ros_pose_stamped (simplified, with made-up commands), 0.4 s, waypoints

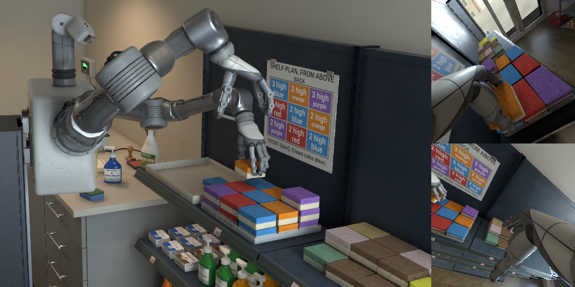R 465 -314 417, 0 0 -100, 100 0 0, 104, tips 9 -10 133, 25 112 135, 7 113 135, -11 113 131. L 649 104 136, -1 0 -100, -19 98 0, 92, tips 10 2 135, 25 -104 137, 7 -109 136, -11 -104 131. Base. Camera -84 -1800 733, 30 92 -25, 95 -30 3
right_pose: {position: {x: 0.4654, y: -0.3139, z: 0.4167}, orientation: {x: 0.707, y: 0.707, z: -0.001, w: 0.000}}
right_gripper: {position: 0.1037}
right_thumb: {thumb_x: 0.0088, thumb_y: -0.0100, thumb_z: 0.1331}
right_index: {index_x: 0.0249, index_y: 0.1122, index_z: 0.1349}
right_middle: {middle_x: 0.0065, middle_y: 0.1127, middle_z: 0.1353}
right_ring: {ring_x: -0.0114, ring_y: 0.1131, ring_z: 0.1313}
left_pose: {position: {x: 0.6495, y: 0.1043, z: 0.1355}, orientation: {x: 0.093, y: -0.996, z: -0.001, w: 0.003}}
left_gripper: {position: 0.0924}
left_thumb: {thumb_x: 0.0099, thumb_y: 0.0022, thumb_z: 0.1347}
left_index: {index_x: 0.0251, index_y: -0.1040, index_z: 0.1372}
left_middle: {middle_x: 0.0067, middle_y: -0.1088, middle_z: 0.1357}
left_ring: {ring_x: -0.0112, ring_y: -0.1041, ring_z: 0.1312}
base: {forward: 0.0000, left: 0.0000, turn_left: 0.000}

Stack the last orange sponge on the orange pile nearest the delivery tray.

right_pose: {position: {x: 0.4656, y: -0.3150, z: 0.4164}, orientation: {x: 0.707, y: 0.707, z: -0.001, w: -0.001}}
left_pose: {position: {x: 0.6952, y: 0.0177, z: 0.1398}, orientation: {x: 0.097, y: -0.995, z: 0.000, w: 0.000}}
left_gripper: {position: 0.0774}
left_thumb: {thumb_x: 0.0087, thumb_y: -0.0013, thumb_z: 0.1353}
left_index: {index_x: 0.0247, index_y: -0.1059, index_z: 0.1366}
left_middle: {middle_x: 0.0067, middle_y: -0.1082, middle_z: 0.1357}
left_ring: {ring_x: -0.0112, ring_y: -0.1047, ring_z: 0.1312}
